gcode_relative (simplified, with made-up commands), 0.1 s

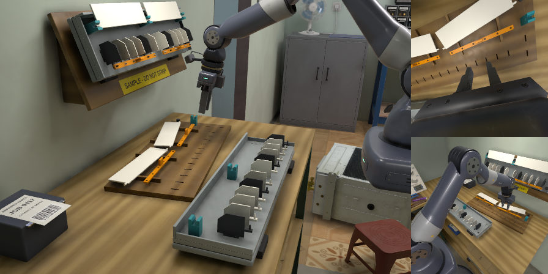R 656 -37 129, 17 2 -99, 7 -100 -1, 33. Base. Camera 265 1096 467, 30 -89 -34, -94 -33 2

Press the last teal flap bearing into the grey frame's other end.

G91 G1 X14.6 Y-23.7 Z-0.4 A0.1 B-1.1 C0.5 S33.1
